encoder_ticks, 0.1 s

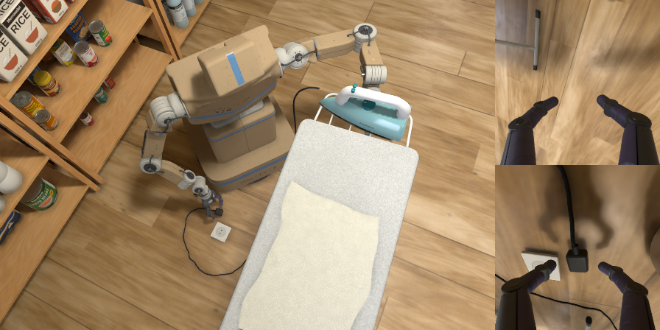R joints 29 37 -69 77 -1 -32 -57, 326 -272 53, 32 10 -94, -64 76 -14, 66, tips 0 -42 146, 0 41 147. L joints 63 85 -33 115 -82 -3 89, 416 470 440, 26 -9 -96, -85 46 -27, 60, tips 0 39 146, 0 -38 147. Torso joints 22. Camera 1020 -179 2013, -40 7 -91, 40 91 -10
2382,2465,1267,2920,2034,1682,1405,66,0,-42,146,0,41,147,2768,3011,1678,3355,1116,2012,3064,60,0,39,146,0,-38,147,22

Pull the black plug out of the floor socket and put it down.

2364,2527,1278,3049,2023,1616,1420,66,0,-41,146,0,41,147,2767,3011,1678,3355,1116,2012,3064,60,0,39,146,0,-38,147,22
